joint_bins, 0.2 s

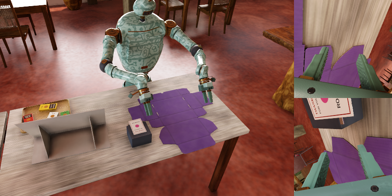R joints 88 28 -73 68 63 -69 -25, 775 -216 106, 70 0 -72, -72 3 -70, 50. L joints 83 24 -65 60 63 -69 -37, 782 210 78, 65 -3 -76, 76 -3 65, 50. Torso joints 223. Base. Camera 1662 -607 1020, -71 30 -63, 38 92 1

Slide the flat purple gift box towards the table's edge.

128 128 128 127 134 122 129 116 128 128 128 128 128 128 128 116 128 128 128 128
